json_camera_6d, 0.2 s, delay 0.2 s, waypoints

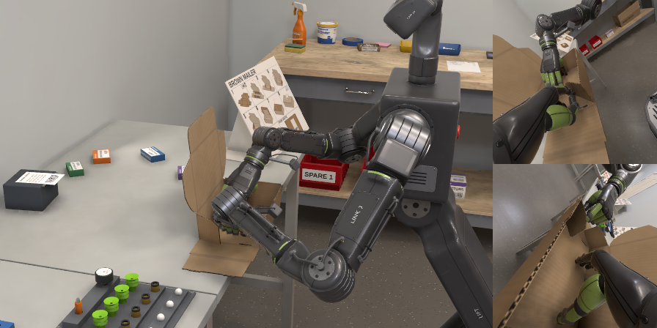R -28 134 1963, -33 85 42, -33 32 -89, 96, tips 14 -14 122, 21 104 125, 4 106 125, -13 107 122, -28 104 102. L -16 197 1778, -1 84 54, -7 54 -84, 0, tips 33 -78 95, 28 -109 121, 5 -40 64, -10 -38 59, -22 -37 54. Base. Camera 1704, 1 -93 -36
{"right": {"position": [-0.028, 0.134, 1.963], "rotation": [0.885, 0.432, -0.173, -0.327, 0.315, -0.891], "gripper": 0.096, "thumb": [0.014, -0.014, 0.122], "index": [0.021, 0.104, 0.125], "middle": [0.004, 0.106, 0.125], "ring": [-0.013, 0.107, 0.122], "little": [-0.028, 0.104, 0.102]}, "left": {"position": [-0.016, 0.197, 1.778], "rotation": [0.998, 0.042, -0.055, -0.069, 0.542, -0.837], "gripper": 0.000, "thumb": [0.033, -0.078, 0.095], "index": [0.028, -0.109, 0.121], "middle": [0.005, -0.040, 0.064], "ring": [-0.010, -0.038, 0.059], "little": [-0.022, -0.037, 0.054]}, "base": [0.000, 0.000, 0.000]}

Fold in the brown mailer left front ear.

{"right": {"position": [-0.026, 0.145, 1.971], "rotation": [0.888, 0.425, -0.175, -0.328, 0.318, -0.889], "gripper": 0.090, "thumb": [0.018, -0.007, 0.122], "index": [0.024, 0.091, 0.128], "middle": [0.004, 0.106, 0.125], "ring": [-0.013, 0.107, 0.122], "little": [-0.028, 0.103, 0.103]}, "left": {"position": [0.005, 0.193, 1.787], "rotation": [0.999, 0.039, -0.038, -0.053, 0.542, -0.839], "gripper": 0.000, "thumb": [0.033, -0.078, 0.094], "index": [0.028, -0.111, 0.120], "middle": [0.005, -0.040, 0.064], "ring": [-0.010, -0.038, 0.059], "little": [-0.022, -0.037, 0.055]}, "base": [0.000, 0.000, 0.000]}
